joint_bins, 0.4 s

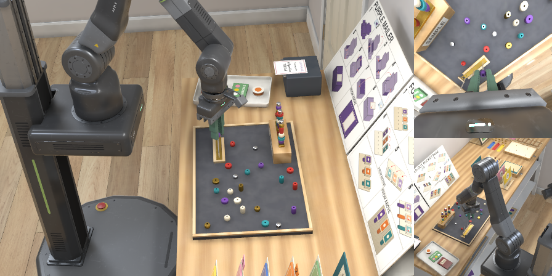R joints 11 35 108 0 37 19, 426 -138 107, 0 0 -100, -50 -87 0, 15. Torso joints 488. Camera 597 -1517 1244, -11 76 -64, 99 9 -6

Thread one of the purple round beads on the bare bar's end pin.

128 154 131 128 100 128 0 128
